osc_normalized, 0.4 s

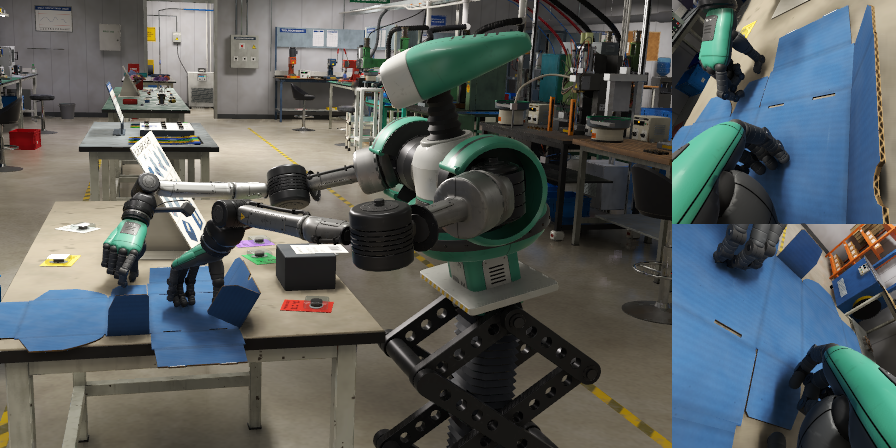R 700 -182 5, 16 3 -99, 26 96 7, 29, tips 16 16 107, 16 78 107, 6 44 74, -10 40 66, -21 39 60. L 564 0 17, 1 0 -100, -57 82 -1, 63, tips 14 -6 123, 21 -83 125, 4 -84 125, -13 -86 122, -27 -88 109. Base. Camera 705 1524 494, -25 -95 -20, -97 25 3

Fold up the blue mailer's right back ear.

[0.005, -0.002, -0.033, 0.000, 0.000, 0.000, 0.40, 0.000, 0.000, 0.000, 0.000, 0.000, 0.000, 0.000, 0.000, 0.000, 0.000, 0.000, 0.000, 0.000, 0.000, 0.000, 0.000, 0.000, 0.000, 0.000, 0.000, 0.000, -0.26, 0.000, 0.000, 0.000, 0.000, 0.000, 0.000, 0.000, 0.000, 0.000, 0.000, 0.000, 0.000, 0.000, 0.000, 0.000, 0.000, 0.000, 0.000]
